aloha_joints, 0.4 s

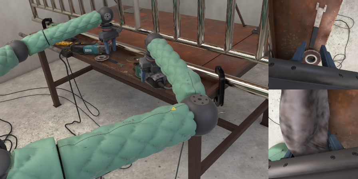R joints 85 21 -83 82 90 -78 -4, 886 79 38, 5 28 -96, 90 -42 -8, 64. L joints 83 46 -72 70 81 -100 -67, 951 451 74, -1 -1 -100, -100 -1 1, 40. Torso joints 440. Camera 81 -756 678, 55 66 -51, 72 -69 -11
[1.447, 0.797, -1.256, 1.221, 1.410, -1.745, -1.170, 0.36, 1.487, 0.360, -1.448, 1.428, 1.566, -1.370, -0.072, 0.58, 0.440]

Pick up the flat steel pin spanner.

[1.449, 0.799, -1.258, 1.226, 1.406, -1.745, -1.170, 0.36, 1.519, 0.360, -1.484, 1.426, 1.502, -1.373, -0.202, 0.49, 0.438]
